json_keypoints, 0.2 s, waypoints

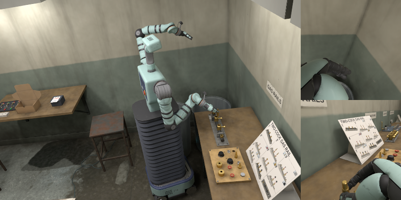R 415 -255 146, 77 -2 -64, -2 -100 1, 0, tips 12 32 104, 13 51 105, 5 37 53. L 426 239 597, 65 -54 -53, -41 -84 36, 81, tips 13 10 103, 18 -89 104, 3 -89 105. Base. Camera -292 -1665 1287, 12 84 -53, 96 -24 -16
{"right": {"points": [322.9, -252.4, 222.7, 415.5, -244.8, 146.1, 415.1, -264.8, 146.3], "thumb": [12.4, 31.7, 104.1], "index": [13.0, 51.2, 105.2], "middle": [5.2, 37.1, 53.1]}, "left": {"points": [348.4, 304.1, 660.8, 405.8, 196.6, 615.1, 446.9, 281.0, 579.0], "thumb": [12.7, 10.3, 103.3], "index": [17.8, -89.0, 104.3], "middle": [3.4, -89.5, 105.3]}, "base": [0.0, 0.0, 0.000]}

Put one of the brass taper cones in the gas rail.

{"right": {"points": [325.7, -225.8, 214.5, 418.2, -217.3, 137.9, 417.9, -237.3, 138.0], "thumb": [13.8, 41.3, 101.0], "index": [14.4, 41.3, 102.1], "middle": [5.2, 37.1, 53.0]}, "left": {"points": [348.3, 304.2, 660.9, 405.6, 196.7, 615.2, 446.8, 281.0, 579.1]}, "base": [-0.1, 0.0, 0.000]}
